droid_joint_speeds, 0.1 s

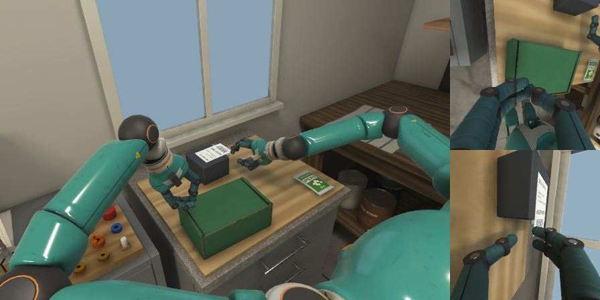R joints 105 56 -84 104 27 -50 82, 681 -50 960, 83 30 -46, 43 17 89, 23, tips 0 -21 145, 12 19 147, -12 19 146. L joints 102 88 -57 110 -62 82 -35, 469 222 1041, 8 -37 -92, 9 -92 38, 0, tips 0 7 145, 12 -2 146, -12 -2 146. Torso joints 412. Base. Camera -37 392 1504, 75 -41 -53, -49 -87 -3

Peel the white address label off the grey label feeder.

[0.17, -0.08, -0.15, -0.21, 0.10, 0.13, 0.02, 0.82, 0.000, 0.000, 0.000, 0.000, 0.000, 0.000, 0.000, 0.000, 0.000, 0.01, 0.00, 0.01, 0.00, 0.00, 0.01, 0.00, 1.00, 0.000, 0.000, 0.000, 0.000, 0.000, 0.000, 0.000, 0.000, 0.000, -0.004, 0.000, 0.000, 0.00]
